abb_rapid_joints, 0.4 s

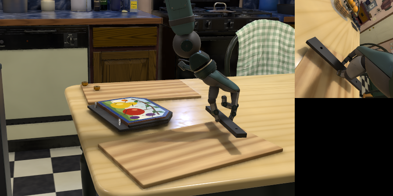R joints 5 85 81 -24 -17, 639 -50 812, 2 -18 -98, 99 14 0, 11, tips 15 29 124, 16 66 126, 7 44 63. Torso joints 877. Base. Camera 409 -1138 1198, 1 96 -29, 100 0 2
MoveAbsJ [5.4,84.8,80.9,-23.8,-16.8], vmax, fine, tool0;
g_MoveTo 10.7;
Set_thumb [15.1,29.4,124.1];
Set_index [16.1,66.3,125.7];
Set_middle [6.6,44.0,63.2];
Set_torso [876.7];
Set_base [0.0,0.0,0.0];

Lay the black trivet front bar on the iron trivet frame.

MoveAbsJ [2.5,79.4,101.4,-39.2,-16.6], vmax, fine, tool0;
g_MoveTo 0.0;
Set_thumb [17.0,50.9,116.6];
Set_index [18.8,44.0,118.2];
Set_middle [6.6,44.1,63.1];
